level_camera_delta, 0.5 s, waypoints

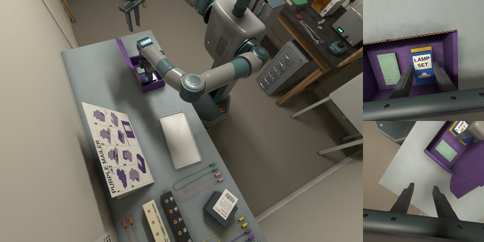R -197 748 898, 0 100 0, -58 0 -82, 50. L -107 923 666, 0 100 -1, 43 -1 -90, 50. Base. Camera 960, 10 92 38, 99 -11 0

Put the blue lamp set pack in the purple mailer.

R500500500 L500500498500500500493 B500500500
